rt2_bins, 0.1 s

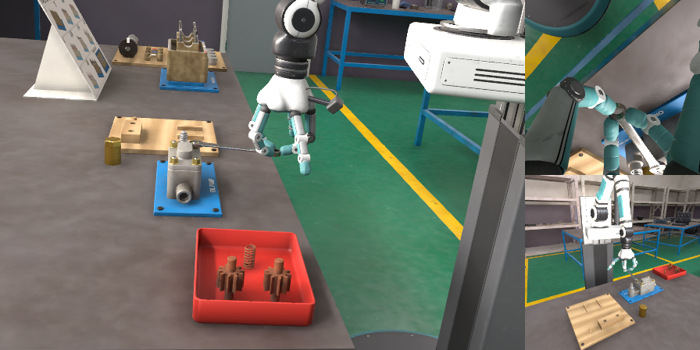R 390 101 76, 3 1 -100, 99 14 3, 18, tips 0 -8 132, 112 -36 130, 13 18 133, -13 15 132, -112 -36 130. Camera 346 1198 441, 6 -94 -35, -99 -10 9

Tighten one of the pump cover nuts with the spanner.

0 129 135 128 127 128 116 250 128 128 128 128 128 128 128 128 128 128 128 128 128 128 128
